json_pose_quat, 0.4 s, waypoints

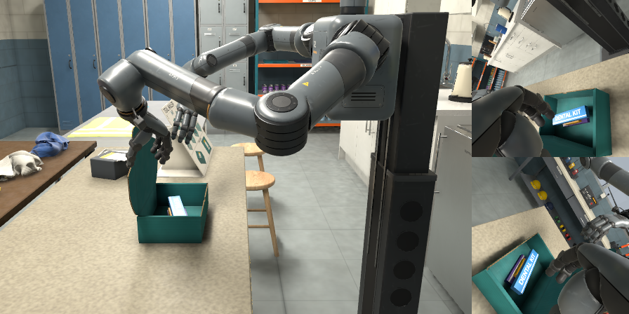R 512 -149 1003, 29 8 -95, -16 99 4, 68, tips 17 5 124, 27 89 125, 6 90 124, -16 89 121. L 558 172 1024, 33 -21 -92, 68 73 7, 69, tips 17 -4 123, 27 -89 124, 6 -89 124, -16 -90 121. Base. Camera 321 1155 1325, 2 -96 -29, -100 -2 0
{"right": {"position": [0.512, -0.149, 1.003], "rotation": [0.149, -0.077, 0.985, 0.030], "gripper": 0.068, "thumb": [0.017, 0.005, 0.124], "index": [0.027, 0.089, 0.125], "middle": [0.006, 0.090, 0.124], "ring": [-0.016, 0.089, 0.121]}, "left": {"position": [0.558, 0.172, 1.024], "rotation": [0.193, 0.363, 0.911, -0.036], "gripper": 0.069, "thumb": [0.017, -0.004, 0.123], "index": [0.027, -0.089, 0.124], "middle": [0.006, -0.089, 0.124], "ring": [-0.016, -0.090, 0.121]}, "base": [0.000, 0.000, 0.000]}

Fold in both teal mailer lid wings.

{"right": {"position": [0.546, -0.159, 1.013], "rotation": [0.185, -0.294, 0.937, 0.033], "gripper": 0.069, "thumb": [0.017, 0.004, 0.124]}, "left": {"position": [0.557, 0.172, 1.024], "ring": [-0.016, -0.089, 0.121]}}
